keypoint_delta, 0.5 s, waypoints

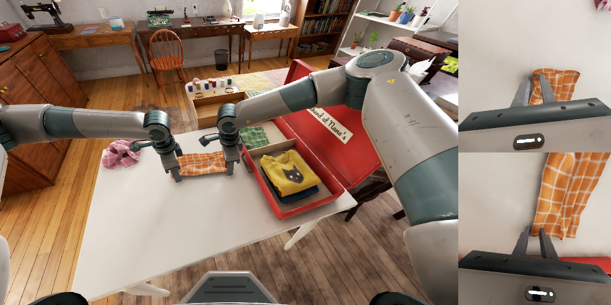R 0 570 418, 0 100 3, -20 -3 98, 26. L -206 570 385, -2 100 3, -41 -3 91, 26. Base. Head 0 48. Camera 583, 0 75 67, 100 0 0

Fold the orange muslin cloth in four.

R500501506493499524501499489 L497500505505500492492501520 B500500500
